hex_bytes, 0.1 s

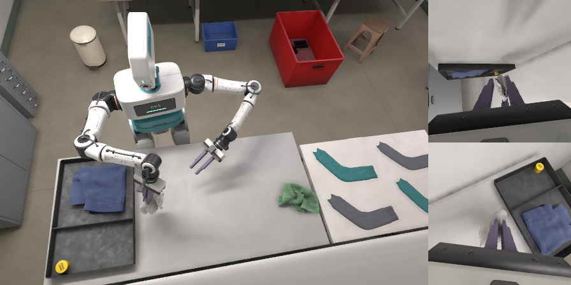R -227 1168 289, -18 93 -32, -89 -1 46, 9. L -19 1257 476, -68 40 -61, 66 -2 -75, 33. Base. Camera 1429, 6 89 45, 100 -7 0

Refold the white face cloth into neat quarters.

7B27D27E17F7803832F627F68098318297B3801BA5800800800
